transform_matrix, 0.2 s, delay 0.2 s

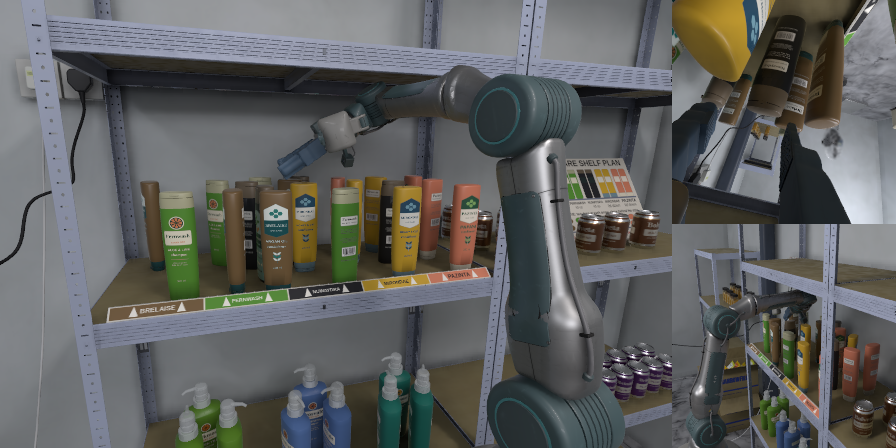R 505 278 1269, 2 82 -57, -100 3 0, 76. Base. Camera -295 408 1333, 93 -28 -22, -29 -96 1
matrix: -0.019 -1.000 0.022 0.505 -0.571 0.029 0.820 0.278 -0.821 0.003 -0.571 1.269; gripper: 0.076
base: 0.000 0.000 0.000

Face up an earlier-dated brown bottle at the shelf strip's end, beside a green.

matrix: -0.188 -0.945 0.269 0.484 -0.545 0.328 0.772 0.301 -0.817 -0.002 -0.576 1.268; gripper: 0.055
